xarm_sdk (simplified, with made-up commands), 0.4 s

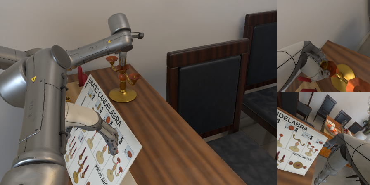R 511 -138 289, 1 0 -100, 100 0 1, 104, tips 9 -10 133, 25 112 135, 7 113 135, -11 113 131. L 740 514 181, 0 0 -100, -18 -98 0, 25, tips 15 -29 134, 25 -71 135, 7 -71 135, -11 -44 65. Base. Camera 481 -720 806, 22 82 -53, 97 -25 2
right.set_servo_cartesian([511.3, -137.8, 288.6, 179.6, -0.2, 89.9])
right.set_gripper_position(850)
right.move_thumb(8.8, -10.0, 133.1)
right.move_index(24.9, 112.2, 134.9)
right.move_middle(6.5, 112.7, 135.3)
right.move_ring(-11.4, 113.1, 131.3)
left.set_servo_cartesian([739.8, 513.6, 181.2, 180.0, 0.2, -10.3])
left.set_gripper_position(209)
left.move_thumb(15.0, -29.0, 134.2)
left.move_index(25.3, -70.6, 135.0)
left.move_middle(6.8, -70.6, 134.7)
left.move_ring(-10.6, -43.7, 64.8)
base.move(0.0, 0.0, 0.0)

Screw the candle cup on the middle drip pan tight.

right.set_servo_cartesian([511.3, -137.2, 288.9, 179.5, -0.1, 89.9])
left.set_servo_cartesian([739.7, 514.9, 181.3, 180.0, -0.2, -56.4])
left.set_gripper_position(86)
left.move_thumb(15.8, -40.1, 131.0)
left.move_index(25.3, -65.4, 134.0)
left.move_middle(6.6, -67.5, 133.2)
left.move_ring(-10.7, -44.9, 61.3)
